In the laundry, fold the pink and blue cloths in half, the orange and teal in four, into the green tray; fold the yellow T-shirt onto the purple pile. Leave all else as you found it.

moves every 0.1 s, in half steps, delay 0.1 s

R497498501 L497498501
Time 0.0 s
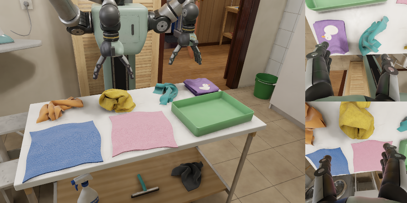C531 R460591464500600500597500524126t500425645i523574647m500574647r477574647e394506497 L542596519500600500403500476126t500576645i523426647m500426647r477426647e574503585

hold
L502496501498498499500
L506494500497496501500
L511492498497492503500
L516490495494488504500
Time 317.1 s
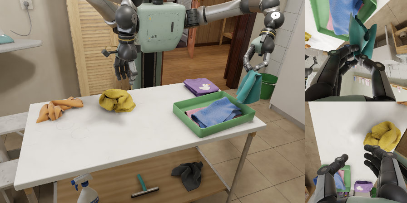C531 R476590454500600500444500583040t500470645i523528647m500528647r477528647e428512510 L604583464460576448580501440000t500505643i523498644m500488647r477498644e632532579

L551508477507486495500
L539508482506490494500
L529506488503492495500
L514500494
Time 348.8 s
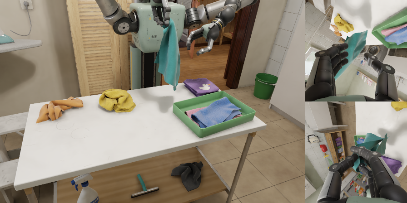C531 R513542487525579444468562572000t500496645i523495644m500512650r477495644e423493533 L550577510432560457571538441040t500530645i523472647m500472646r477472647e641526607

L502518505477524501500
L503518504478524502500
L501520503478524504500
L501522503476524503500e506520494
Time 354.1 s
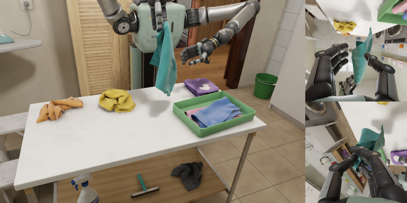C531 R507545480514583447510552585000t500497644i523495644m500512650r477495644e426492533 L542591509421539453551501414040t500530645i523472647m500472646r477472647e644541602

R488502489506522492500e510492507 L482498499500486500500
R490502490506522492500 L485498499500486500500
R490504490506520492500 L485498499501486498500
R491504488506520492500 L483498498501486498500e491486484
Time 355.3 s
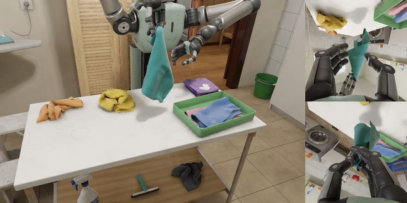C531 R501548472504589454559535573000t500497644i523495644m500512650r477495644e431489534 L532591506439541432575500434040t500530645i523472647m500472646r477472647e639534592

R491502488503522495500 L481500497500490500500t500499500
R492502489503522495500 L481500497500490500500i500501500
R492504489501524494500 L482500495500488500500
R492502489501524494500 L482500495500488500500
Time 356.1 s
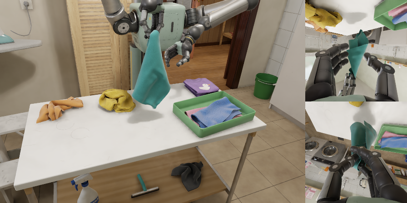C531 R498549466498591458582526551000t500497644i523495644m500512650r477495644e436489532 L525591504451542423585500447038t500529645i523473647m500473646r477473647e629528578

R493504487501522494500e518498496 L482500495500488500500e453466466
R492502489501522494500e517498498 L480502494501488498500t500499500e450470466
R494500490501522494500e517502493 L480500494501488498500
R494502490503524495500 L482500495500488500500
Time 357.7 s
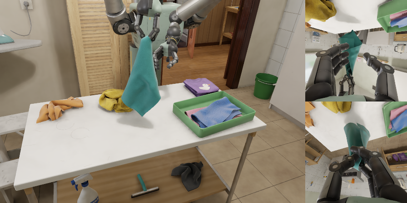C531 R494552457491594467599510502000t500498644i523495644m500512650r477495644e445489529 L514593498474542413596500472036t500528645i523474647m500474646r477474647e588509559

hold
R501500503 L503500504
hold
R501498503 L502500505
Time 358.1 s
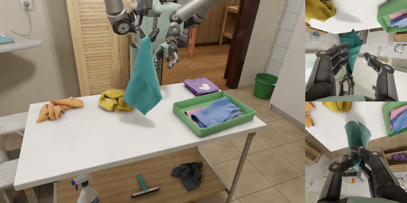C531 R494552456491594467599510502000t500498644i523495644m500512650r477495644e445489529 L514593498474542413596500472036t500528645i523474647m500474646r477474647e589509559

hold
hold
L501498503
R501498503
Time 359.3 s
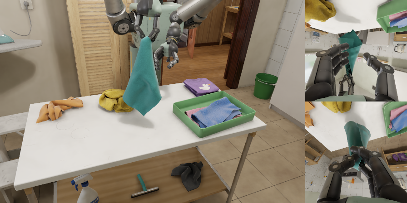C531 R494552456491594467599510502000t500498644i523495644m500512650r477495644e445489529 L514593498474542413596500472036t500528645i523474647m500474646r477474647e589509559

hold
hold
hold
hold
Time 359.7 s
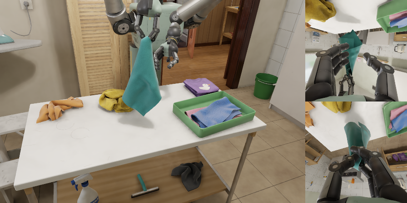C531 R494552456491594467599510502000t500498644i523495644m500512650r477495644e445489529 L514593498474542413596500472036t500528645i523474647m500474646r477474647e589509559

hold
L480496499500496500500
L461494493503492499500t500501500i500499500m500499500r500499500
L441492482503488499500
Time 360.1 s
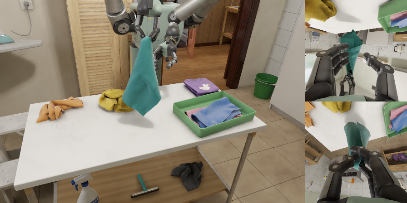C531 R494552456491594467599510502000t500498644i523495644m500512650r477495644e445489529 L512593498476543413596500473036t500528645i523474647m500474646r477474647e586509558

L432490475503486499500t500502500i500498500m500498500r500498500e399498485
L435492472503486499500e408502489
L447492472502486501500e427512488
L471494482e468522483
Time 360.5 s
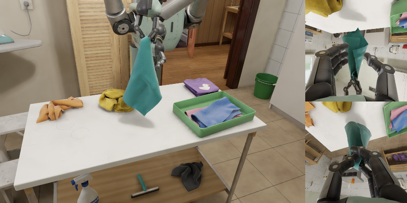C531 R493552456491594467599510502000t500498644i523495644m500512650r477495644e445489529 L499592492484545412598500482039t500529645i523473647m500473646r477473647e566508555

L493498496500498500500e507530479
Le521534477
L497498496500498500500t500502500i500499500m500499500r500499500e509532480
L481496481500492500500
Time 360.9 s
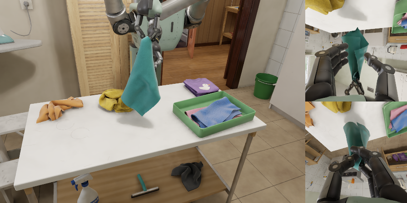C531 R494552456491594467599510502000t500498644i523495644m500512650r477495644e445489529 L496592489487545412599500486040t500529645i523472647m500472646r477472647e563514551

L472496476503488499500e465522488
L483496486i500499500m500499500r500499500e490534481
L499498497e515544476
Le522548476
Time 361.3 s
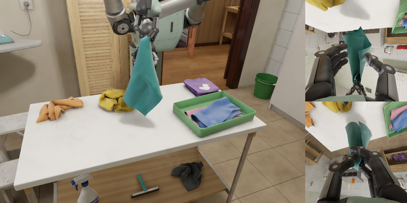C531 R493552456491594467599510502000t500498644i523495644m500512650r477495644e445489529 L491591485492547412600500491042t500531645i523471647m500471646r477471647e559519547

Le519552476
L500500500t500501500i500499500m500499500r500499500e512544482
L491500486500494500500e485516494
L487496470503488499500i500499500e461492504
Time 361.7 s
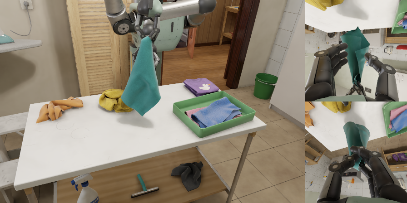C531 R494552456491594467599510502000t500498644i523495644m500512650r477495644e445489529 L492591484493546412600500492043t500531645i523471647m500471646r477471647e563529543

L490494459504484500500e461494504
L499496456504484500500e475516496
L504498459504488500500e486522492
L509500466502490501500e494526490
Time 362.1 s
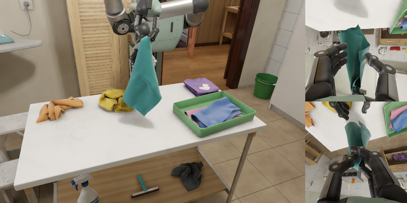C531 R493552456491594467599510502000t500498644i523495644m500512650r477495644e445489529 L490591474503549413600499503044t500532645i523470647m500470646r477470647e556530543

L506500485e499520493
L501498498500500500500
hold
hold
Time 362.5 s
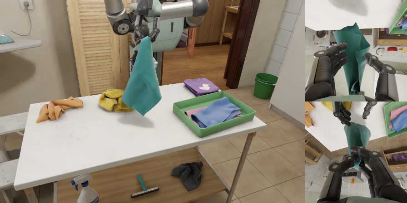C531 R494552456491594467599510502000t500498644i523495644m500512650r477495644e445489529 L490591471506550414600500506044t500532645i523470647m500470646r477470647e555533542

hold
hold
hold
hold
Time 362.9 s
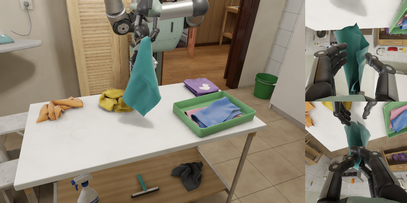C531 R494552456491594467599510502000t500498644i523495644m500512650r477495644e445489529 L490591471505550414600500506044t500532645i523470647m500470646r477470647e555533542

hold
hold
hold
hold
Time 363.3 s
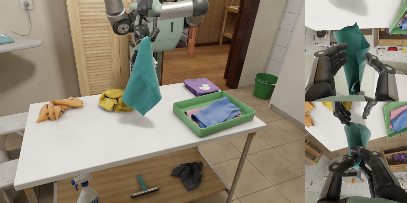C531 R494552456491594467599510502000t500498644i523495644m500512650r477495644e445489529 L490591471505550414600500506044t500532645i523470647m500470646r477470647e555533542

hold
hold
hold
hold
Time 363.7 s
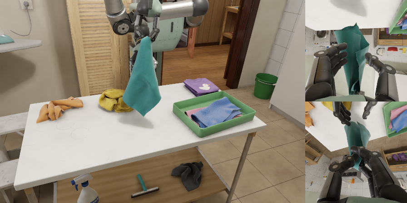C531 R494552456491594467599510502000t500498644i523495644m500512650r477495644e445489529 L490591471505550414600500506044t500532645i523470647m500470646r477470647e555533542

hold
hold
hold
hold
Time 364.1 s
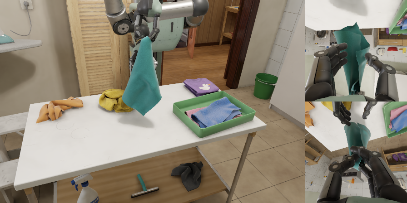C531 R494552456491594467599510502000t500498644i523495644m500512650r477495644e445489529 L490591471505550414600500506044t500532645i523470647m500470646r477470647e555533542

hold
hold
hold
hold
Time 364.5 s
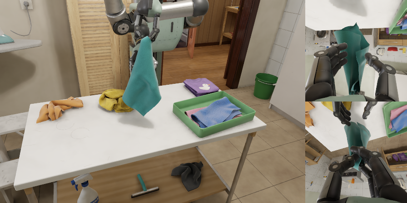C531 R494552456491594467599510502000t500498644i523495644m500512650r477495644e445489529 L490591471505550414600500506044t500532645i523470647m500470646r477470647e555533542

hold
hold
hold
hold
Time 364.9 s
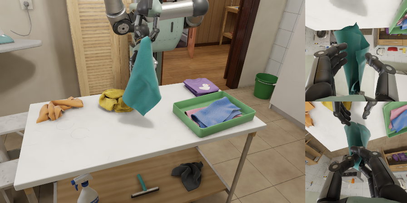C531 R494552456491594467599510502000t500498644i523495644m500512650r477495644e445489529 L490591471505550414600500506044t500532645i523470647m500470646r477470647e555533542

hold
L504498502
L508496493e503490504
L516494483t500499500i500501500m500501500r500501500e505476507
L519492478e506470510
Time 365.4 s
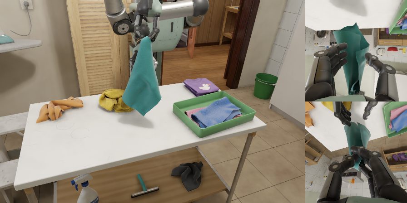C531 R494552456491594467599510502000t500498644i523495644m500512650r477495644e445489529 L491591470506550414600500506044t500532645i523470647m500470646r477470647e555532542

L518494480t500498500i500502500r500502500e506474510
L519494481t500497499m500501500e511486506
L519494481t500494499i500503500m500503500r500503500
L513496489t500499500i500501500m500501500r500501500
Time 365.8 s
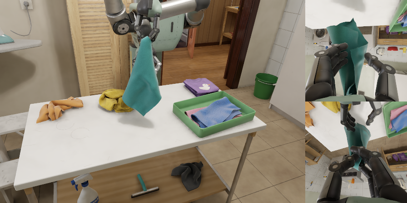C531 R494552456491594467599510502000t500498644i523495644m500512650r477495644e445489529 L495590465506550414600499506042t500530645i523471647m500471646r477472647e557526544

L505498498
Li500499500r500499500
hold
Lt500501500
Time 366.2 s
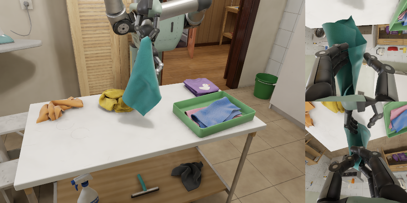C531 R494552456491594467599510502000t500498644i523495644m500512650r477495644e445489529 L497590463506550414600500506039t500529645i523473647m500472646r477473647e558527544

hold
hold
L501496503
hold
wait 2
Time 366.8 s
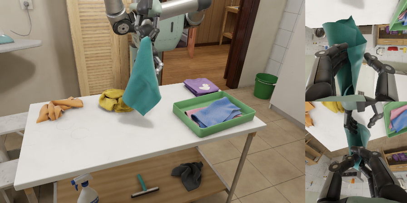C531 R494552456491594467599510502000t500498644i523495644m500512650r477495644e445489529 L497590463506550414600500506040t500529645i523472647m500472646r477472647e558526544

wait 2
Lt500498500i500501500m500501500r500501500
Lt500495499i500503500m500502500r500503500
Lt500497500m500503500
Li500501500m500501500r500501500
Lt500494499i500503500m500503500r500503500
Lt500499500i500502500m500502500r500502500
Lt500497500
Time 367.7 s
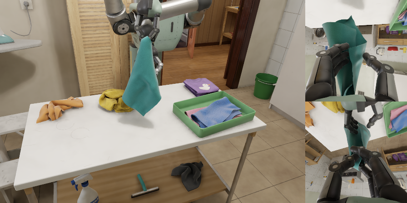C531 R494552456491594467599510502000t500498644i523495644m500512650r477495644e445489529 L497590463506550414600500506033t500526645i523475647m500475646r477475647e558526544

Lt500500501i500501500r500501500
Lt500501500
Lt500496499i500503500m500503500r500503500
Lt500499500i500501500m500501500r500501500
hold
Lt500495499i500503500m500502500r500503500
Lt500500501i500501500m500501500r500501500
Lt500498500i500504500m500504500r500504500
Lt500498500i500501500m500501500r500501500
Lt500499500
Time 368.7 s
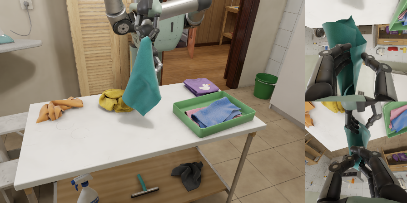C531 R494552456491594467599510502000t500498644i523495644m500512650r477495644e445489529 L497590463506550414600500506024t500521645i523480646m500480646r477480646e558526544

hold
Lt500497499i500502500m500502500r500502500
Lt500499500i500501500m500501500r500501500
Lt500497500i500504500m500504500r500504500
Lt500499500i500501500m500501500r500501500
Lt500494498i500503499m500503499r500503499
Lt500499500i500502500m500502500r500502500
Lt500499500i500501500m500501500r500501500
Lt500495498i500503499m500503499r500503499
Lt500501501i500500501m500501500r500500501
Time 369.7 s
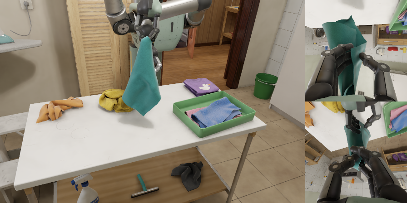C531 R494552456491594467599510502000t500498644i523495644m500512650r477495644e445489529 L497590463506550414600500506012t500515643i523485646m500485646r477486646e558526544

Lt500498500i500501500r500501500
Lt500503502i500500501m500499501r500500501
Lt500499501i500503500m500503501r500503500
Lt500499500i500502500m500501500r500502500
Lt500493498i500504499m500504499r500504499
Lt500499500i500501500m500502500r500501500
Lt500498499i500502499r500502499
Lt500495498i500503499m500503499r500503499
Lt500501501i500499500m500500501r500499500
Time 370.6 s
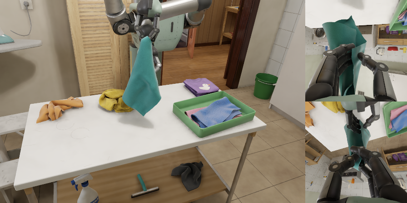C531 R494552456491594467599510502000t500498644i523495644m500512650r477495644e445489529 L497590463506550414600500506007t500512644i523489646m500488646r477489646e558526544

Lt500500502i500501501m500502501r500501501
Lt500501501i500500501m500501500
Lt500494498i500504499m500504498r500504499
Lt500488495i500507498m500507497r500507498
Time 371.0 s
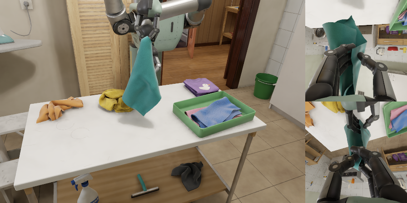C531 R494552456491594467599510502000t500498644i523495644m500512650r477495644e445489529 L497590463506550414600500506005t500512645i523489647m500490647r477490647e558526544

hold
Li500505498m500506498
Lt500492496m500507498r500503499
Lt500492496
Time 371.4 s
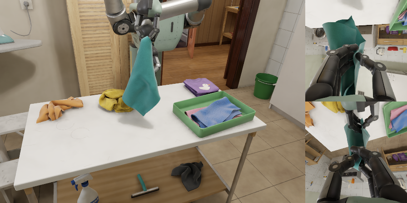C531 R494552456491594467599510502000t500498644i523495644m500512650r477495644e445489529 L497590463506550414600500506000t500507643i523496644m500490646r477496645e558526544

Li500501500
hold
hold
Li500501500m500509497
